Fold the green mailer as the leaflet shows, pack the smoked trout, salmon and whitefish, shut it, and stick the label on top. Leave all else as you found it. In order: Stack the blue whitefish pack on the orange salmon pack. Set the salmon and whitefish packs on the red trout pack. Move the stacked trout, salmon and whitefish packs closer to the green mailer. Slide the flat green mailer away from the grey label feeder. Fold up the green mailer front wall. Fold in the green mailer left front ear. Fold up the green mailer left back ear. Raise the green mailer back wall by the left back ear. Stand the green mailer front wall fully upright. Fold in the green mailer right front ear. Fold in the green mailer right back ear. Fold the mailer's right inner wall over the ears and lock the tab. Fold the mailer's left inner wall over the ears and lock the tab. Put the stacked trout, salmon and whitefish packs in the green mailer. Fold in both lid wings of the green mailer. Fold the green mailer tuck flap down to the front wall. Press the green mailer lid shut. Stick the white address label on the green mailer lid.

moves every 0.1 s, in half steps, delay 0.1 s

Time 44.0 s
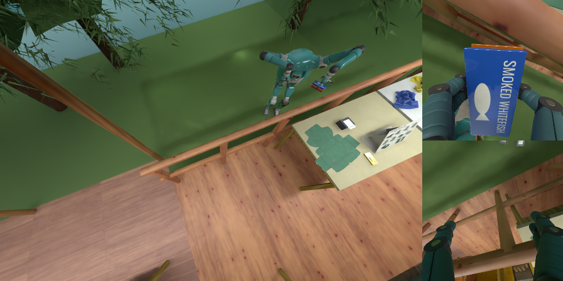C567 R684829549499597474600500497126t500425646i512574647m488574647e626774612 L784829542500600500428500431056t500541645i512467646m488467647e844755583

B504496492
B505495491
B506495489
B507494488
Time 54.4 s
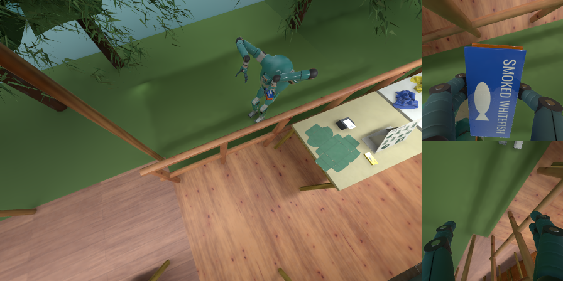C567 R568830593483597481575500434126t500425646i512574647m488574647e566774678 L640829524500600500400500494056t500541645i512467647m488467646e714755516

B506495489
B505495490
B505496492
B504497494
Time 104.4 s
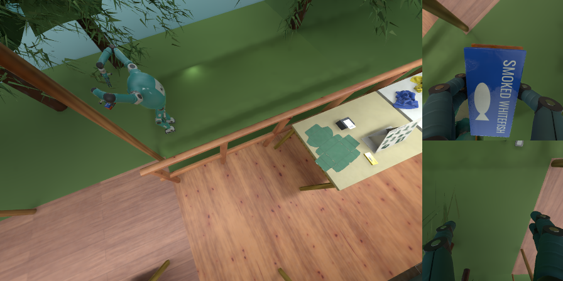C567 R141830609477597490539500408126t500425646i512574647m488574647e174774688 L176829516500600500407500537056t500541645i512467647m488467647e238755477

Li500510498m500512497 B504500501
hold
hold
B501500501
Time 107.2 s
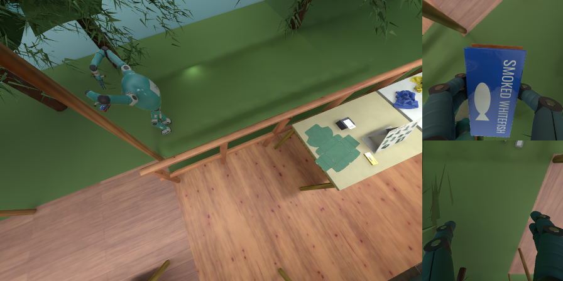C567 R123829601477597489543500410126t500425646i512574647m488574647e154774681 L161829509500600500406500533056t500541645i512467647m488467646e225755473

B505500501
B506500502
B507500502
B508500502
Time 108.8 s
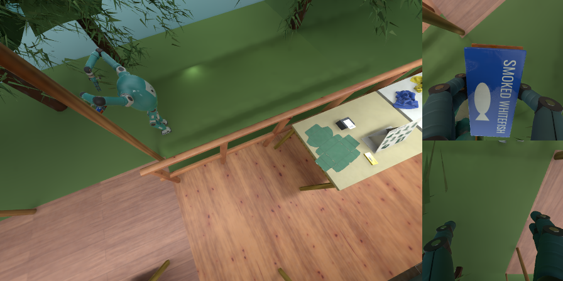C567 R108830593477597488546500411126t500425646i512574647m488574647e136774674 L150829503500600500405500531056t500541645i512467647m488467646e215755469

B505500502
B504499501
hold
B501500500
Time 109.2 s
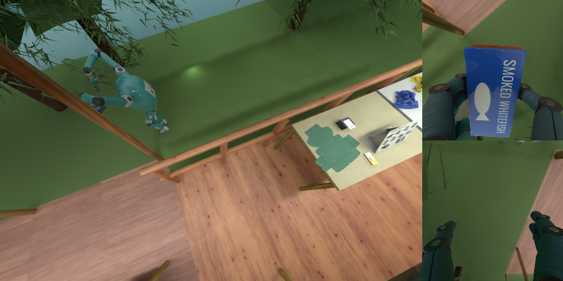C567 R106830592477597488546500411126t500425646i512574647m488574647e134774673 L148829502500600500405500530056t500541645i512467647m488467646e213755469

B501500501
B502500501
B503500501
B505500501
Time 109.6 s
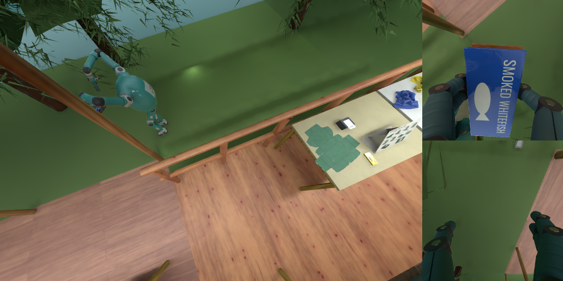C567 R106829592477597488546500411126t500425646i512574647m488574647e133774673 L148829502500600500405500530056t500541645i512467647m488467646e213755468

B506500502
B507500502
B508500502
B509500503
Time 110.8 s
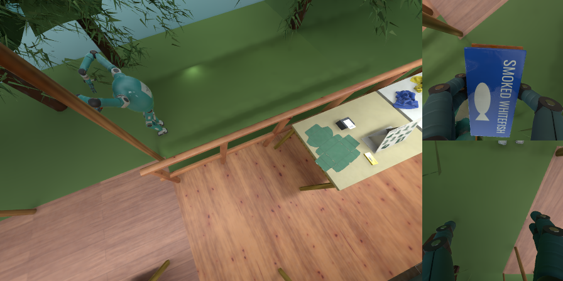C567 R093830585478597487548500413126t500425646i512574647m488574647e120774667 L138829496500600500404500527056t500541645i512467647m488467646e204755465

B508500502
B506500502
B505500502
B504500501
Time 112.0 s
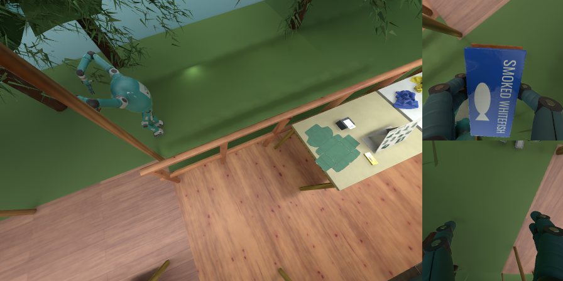C567 R089830582478597487549500413126t500425646i512574647m488574647e113774664 L134829494500600500404500526056t500541645i512467647m488467646e201755463

B508500502
B509499503
B510499503
B510500503
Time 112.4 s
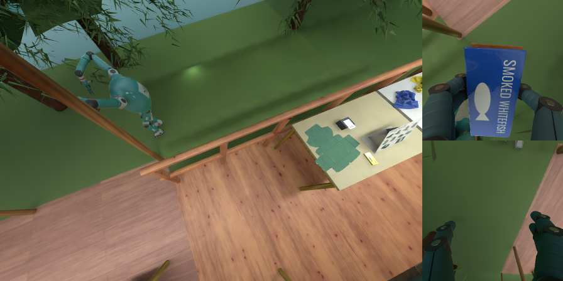C567 R085830580478597487550500414126t500425646i512574647m488574647e109774663 L131829492500600500403500526056t500541645i512467647m488467646e198755462

B510500503
B511500503
B511500503
B510500503
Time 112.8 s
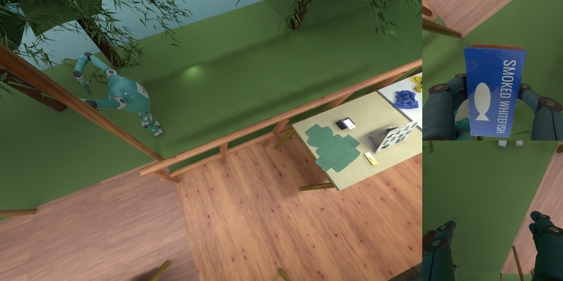C567 R080830577478597487551500414126t500425646i512574647m488574647e104774660 L127829490500600500403500525056t500541645i512467647m488467646e195755460

B509500503
B509500503
B508500503
B507499502
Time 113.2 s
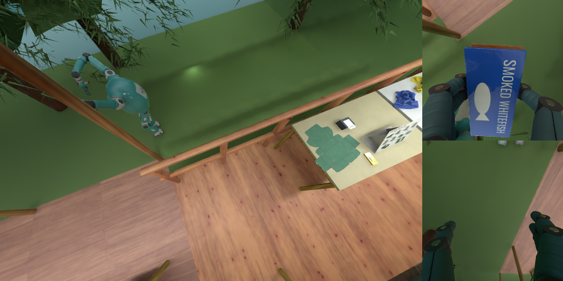C567 R077830575478597487552500414126t500425646i512574647m488574647e099774658 L124829488500600500403500524056t500541645i512467647m488467646e192755459

B506499502
B504500502
B503500501
hold
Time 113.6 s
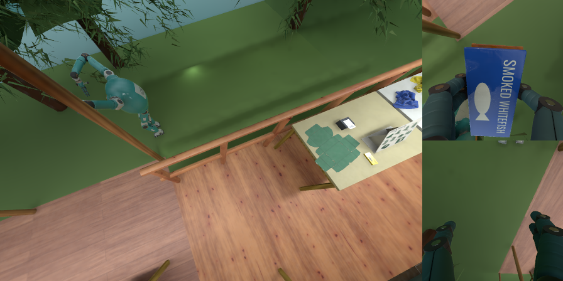C567 R075830574478597487552500415126t500425646i512574647m488574647e097774657 L123829487500600500403500523056t500541645i512467647m488467646e191755458

hold
B502500501
B505500502
B507500502
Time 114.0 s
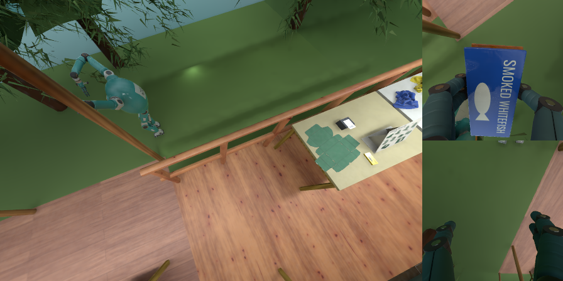C567 R074829574478597486552500415126t500425646i512574647m488574647e096774656 L123829487500600500403500523056t500541645i512467647m488467646e190755458

B509500502
B510500503
B510500503
B509500503
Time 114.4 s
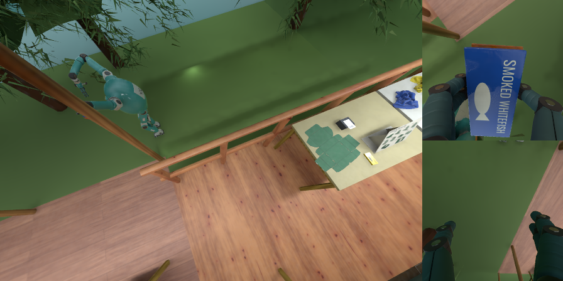C567 R070830571478597486553500415126t500425646i512574647m488574647e092774654 L119829485500600500403500522056t500541645i512467647m488467646e187755456

B507500502
B505500502
hold
B501500501
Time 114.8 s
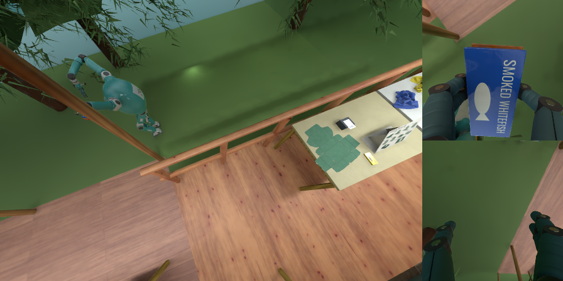C567 R068830570479597486553500415126t500425646i512574647m488574647e089774653 L117829483500600500402500522056t500541645i512467647m488467646e185755456

B501500501
B502500502
B503500502
B504500503
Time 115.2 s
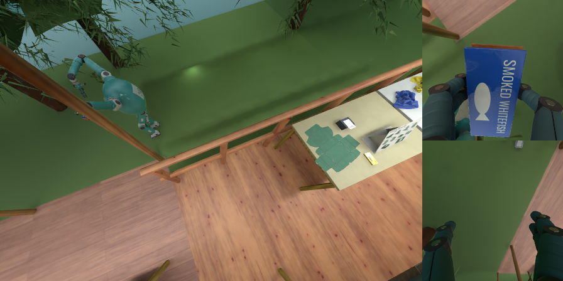C567 R067830569479597486554500416126t500425646i512574647m488574647e088774652 L117829483500600500402500521056t500541645i512467647m488467646e185755455

B505500505
B506500506
B507500506
B508500507
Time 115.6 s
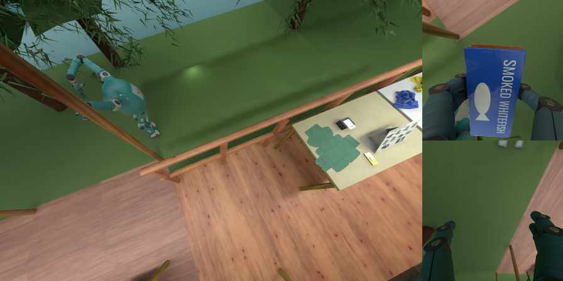C567 R065830566479597486555500417126t500425646i512574647m488574647e084774650 L116829481500600500402500520056t500541645i512467647m488467646e185755454

B509500508
B510500508
B510500508
B510500509
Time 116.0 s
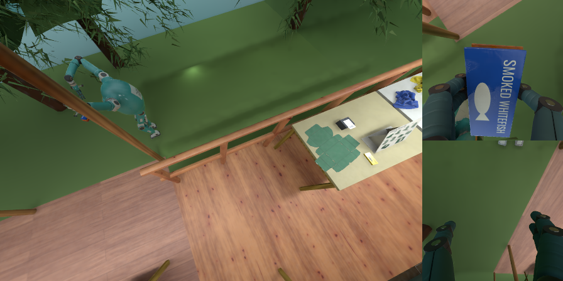C567 R061830562479597485557500418126t500425646i512574647m488574647e078774646 L114829478500600500402500518056t500541645i512467647m488467646e184755453

B510500510
B510500510
B511500510
B511500510
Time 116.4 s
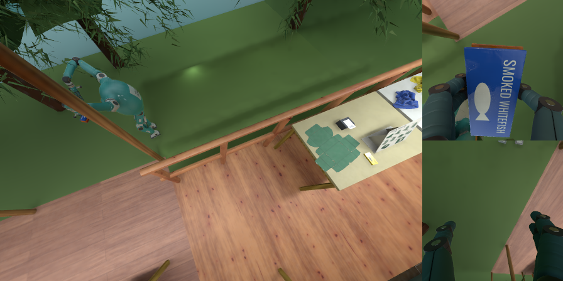C567 R057830557479597485559500420126t500425646i512574647m488574647e072774641 L113829474500600500401500515056t500541645i512467647m488467646e183755451

B511500509
B510500509
B510500509
B510500509
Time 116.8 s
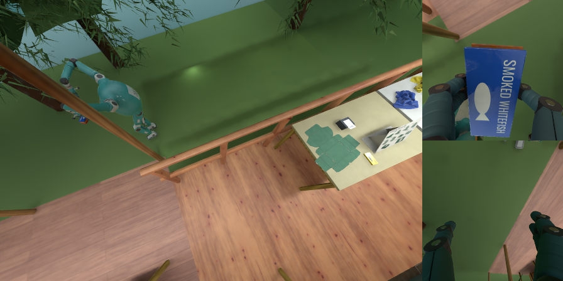C567 R053829551480597484562500422126t500425646i512574647m488574647e066774636 L111829470500600500401500512056t500541645i512467647m488467646e182755449

B509500508
B509500508
B508500507
B507500506
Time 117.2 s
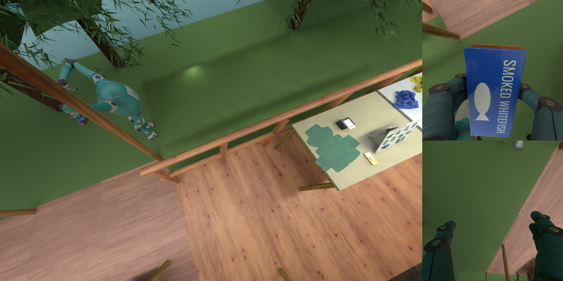C567 R050830547480597484564500423126t500425646i512574647m488574647e060774632 L110829467500600500400500509056t500541645i512467647m488467646e181755448

B506500506
B505500505
B504500504
B503500503
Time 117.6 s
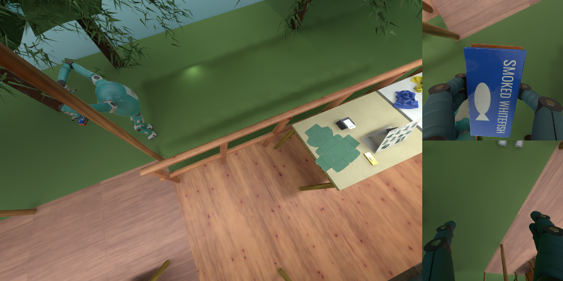C567 R048830544481597483565500424126t500425646i512574647m488574647e057774629 L109829465500600500400500508056t500541645i512467647m488467646e180755447

hold
B501500501
hold
B502500501
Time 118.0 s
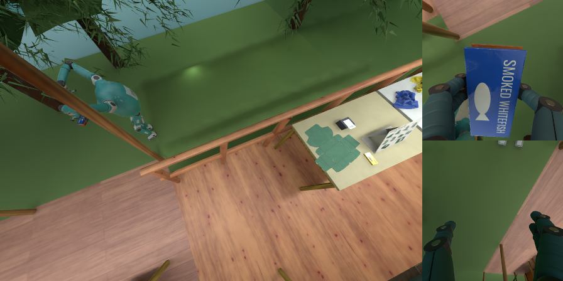C567 R048830543481597483565500424126t500425646i512574647m488574647e057774628 L109829465500600500400500508056t500541645i512467647m488467646e180755447

B502500502
B503500503
B504500504
B506500504
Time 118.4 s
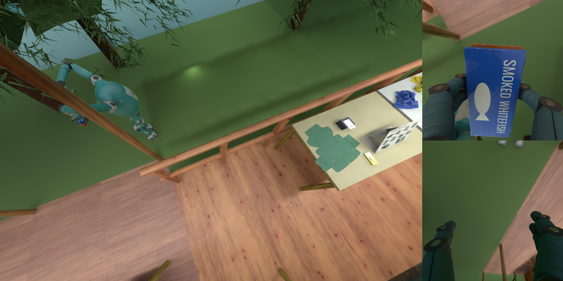C567 R047830542481597483566500425126t500425646i512574647m488574647e055774627 L109829464500600500400500507056t500541645i512467647m488467646e180755446

B506500505
B507500506
B508500507
B509501508
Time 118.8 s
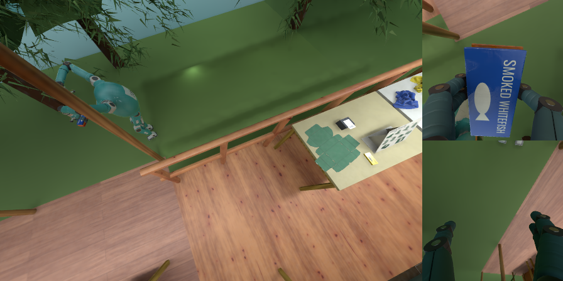C567 R045829538481597483567500426126t500425646i512574647m488574647e051774623 L108829461500600500400500505056t500541645i512467647m488467646e179755445

B509501508
B509500509
B510500509
B510500509
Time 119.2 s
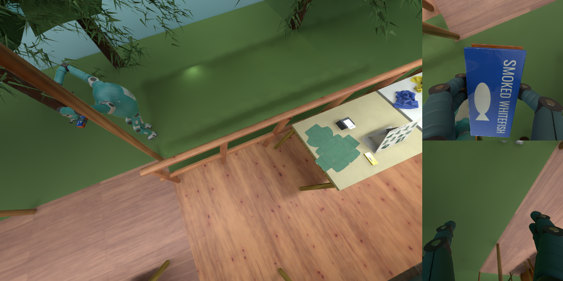C567 R042830533482597482569500427126t500425646i512574647m488574647e046774618 L107829457500600500400500502056t500541645i512467647m488467646e179755443

B511500509
B511500510
B511500510
B511500510
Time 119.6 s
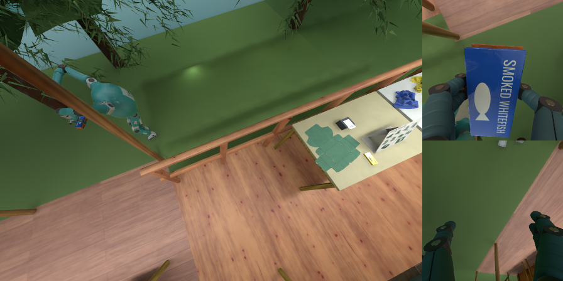C567 R038830526482597482571500430126t500425646i512574647m488574647e040774612 L106829453500600500400500499056t500541645i512467647m488467646e178755441

B510500510
B510500509
B510500509
B510500509
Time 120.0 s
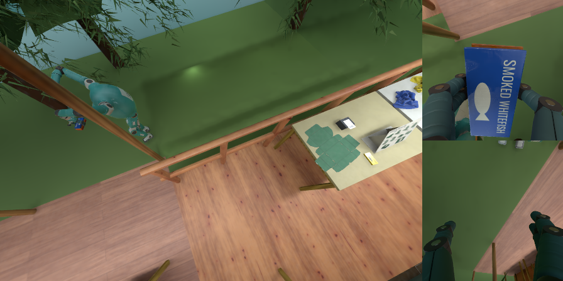C567 R035830520483597481573500432126t500425646i512574647m488574647e035774607 L105829449500600500400500496056t500541645i512467647m488467646e178755440

B509500509
B509500508
B508500507
B507500506
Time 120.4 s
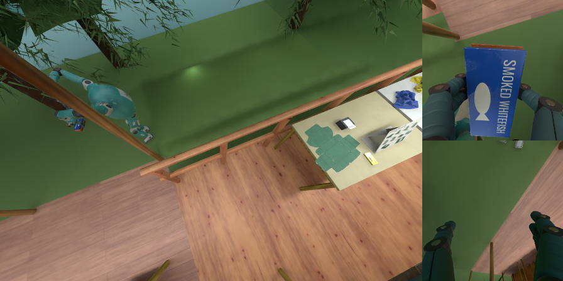C567 R033830516483597481574500433126t500425646i512574647m488574647e030774601 L104829446500600500400500494056t500541645i512467647m488467646e177755438

B506500505
B506500505
B505500504
B504500503
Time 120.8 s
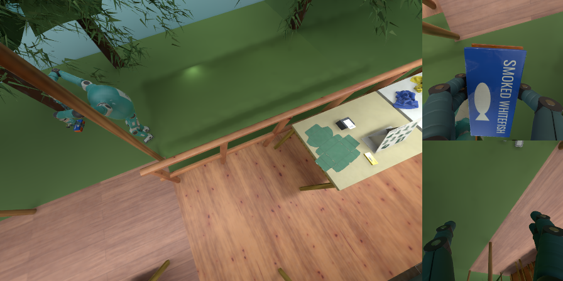C567 R031830513483597481575500434126t500425646i512574647m488574647e027774598 L104829444500600500400500493056t500541645i512467647m488467646e177755437

B502500502
B501500502
hold
B501500501
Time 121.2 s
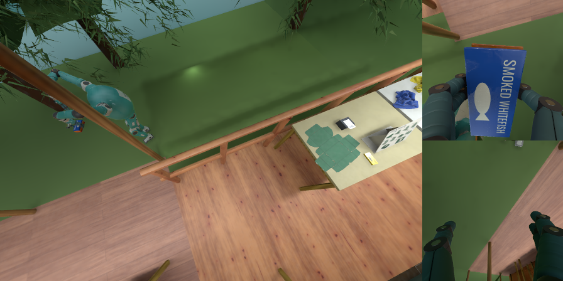C567 R031829512483597480576500435126t500425646i512574647m488574647e027774597 L104829444500600500400500492056t500541645i512467647m488467646e177755437

hold
B503500502
B504500503
B504500504
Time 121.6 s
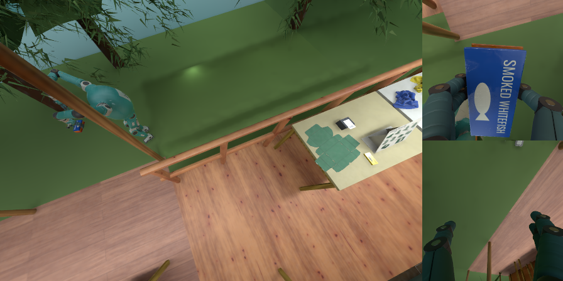C567 R030829510484597480576500435126t500425646i512574647m488574647e025774596 L103829443500600500400500492056t500541645i512467647m488467646e176755436

B505500505
B506500505
B507500506
B507500507
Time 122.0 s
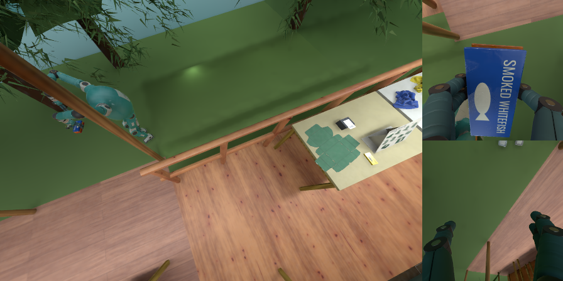C567 R029830507484597480577500437126t500425646i512574647m488574647e023774592 L103829440500600500401500490056t500541645i512467647m488467646e176755435

B508500507
B509500507
B509500508
B510500509
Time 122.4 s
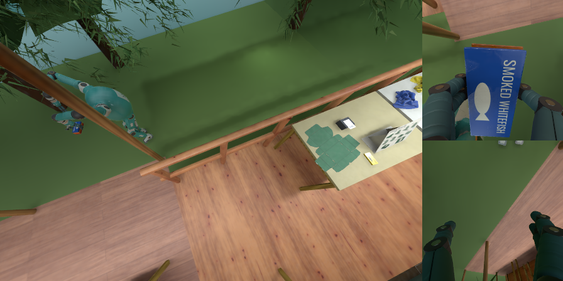C567 R027830502484597480579500438126t500425646i512574647m488574647e019774587 L102829437500600500401500488056t500541645i512467647m488467646e176755434

B510500509
B510501510
B510501510
B511500510
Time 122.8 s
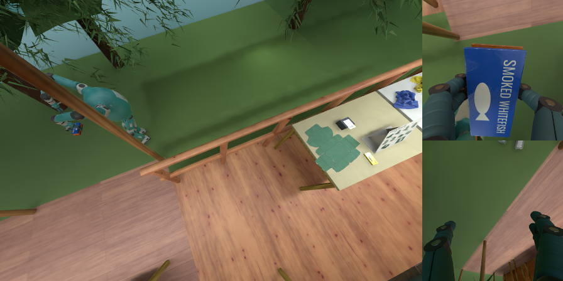C567 R025829495485597479581500441126t500425646i512574647m488574647e014774581 L102829433500600500401500485056t500541645i512467647m488467646e176755432

B511500509
B511500510
B511500510
B511500510
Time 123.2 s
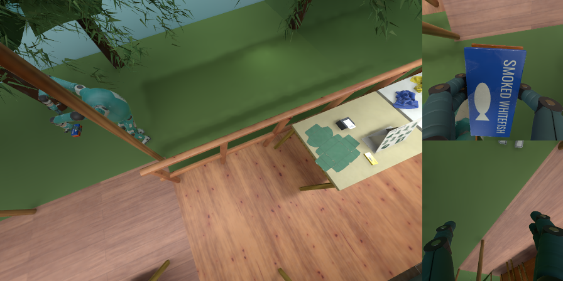C567 R022830489486597479582500443126t500425646i512574647m488574647e009774574 L102829429500600500402500482056t500541645i512467647m488467646e175755430

B511500509
B510500509
B510500509
B509500508
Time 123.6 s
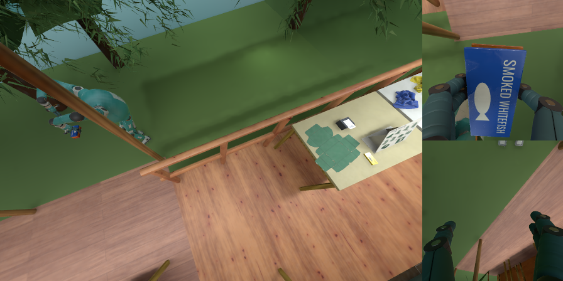C567 R020830483486597478584500445126t500425646i512574647m488574647e005774567 L101829425500600500402500479056t500541645i512467647m488467646e175755428

B509500508
B508500508
B507500507
B507500506
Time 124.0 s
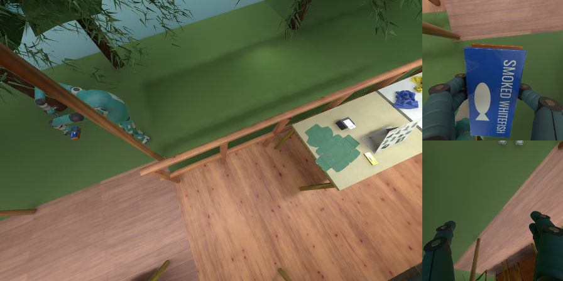C567 R019830478487597478585500447126t500425646i512574647m488574647e002774562 L101829421500600500403500477056t500541645i512467647m488467646e174755426

B506500505
B505500505
B504500504
B504500503
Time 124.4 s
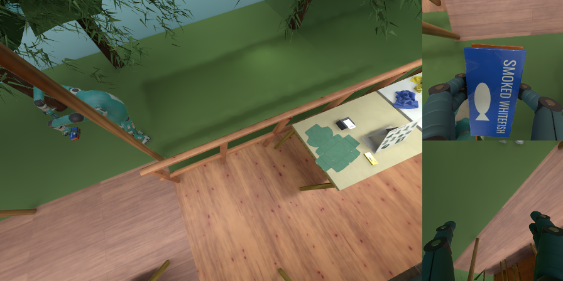C567 R018830475487597478586500448126t500425646i512574647m488574647e000774559 L101829420500600500403500476056t500541645i512467647m488467646e174755425

hold
B502500501
hold
B501500501
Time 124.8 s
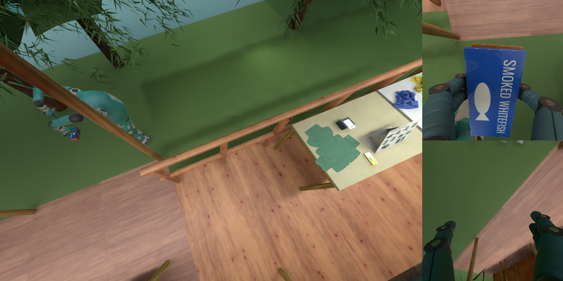C567 R018830474487597478586500449126t500425646i512574647m488574647e000774557 L101829419500600500403500476056t500541645i512467647m488467646e174755425

B501500502
B502500502
B503500503
B504500504
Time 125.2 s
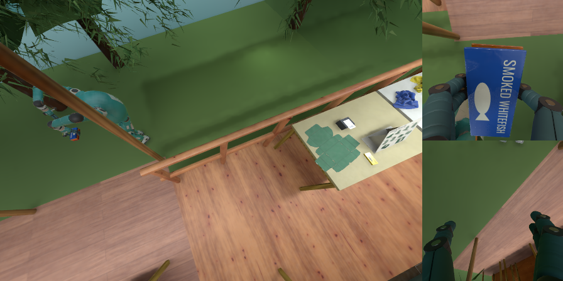C567 R018830473487597478586500449126t500425646i512574647m488574647e000774556 L101829418500600500403500475056t500541645i512467647m488467646e174755424

B505500505
B507500505
B507500506
B508500507
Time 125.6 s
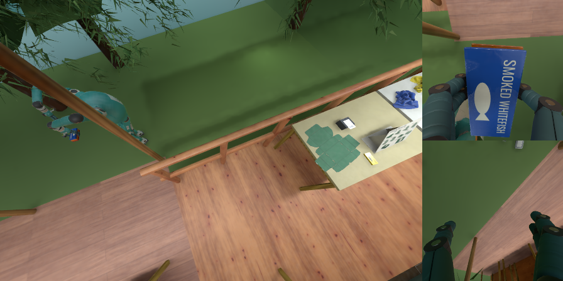C567 R017830469487597478587500450126t500425646i512574647m488574647e000774552 L101829416500600500404500473056t500541645i512467647m488467646e174755423

B508500508
B509500508
B510500509
B510500509
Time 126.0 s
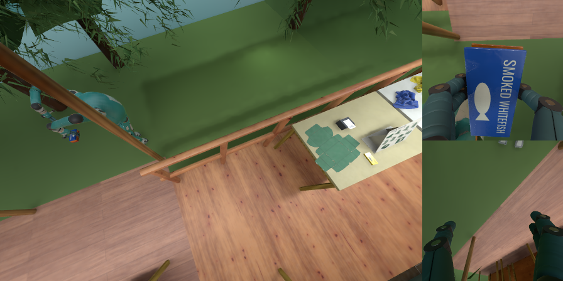C567 R015829463488597477588500453126t500425646i512574647m488574647e000774546 L101829412500600500404500471056t500541645i512467647m488467646e174755422

B510500509
B511500509
B511500510
B511501510
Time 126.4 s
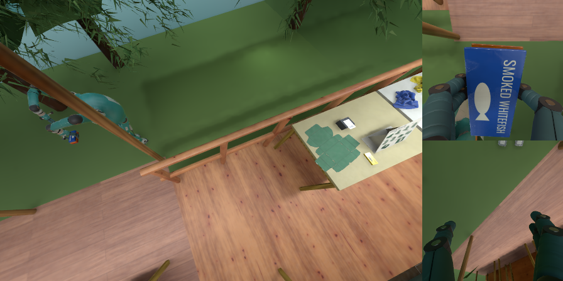C567 R014829457489597477589500455126t500425646i512574647m488574647e000774539 L101829408500600500405500468056t500541645i512467647m488467646e174755420

B511501510
B511500510
B510500510
B510500509
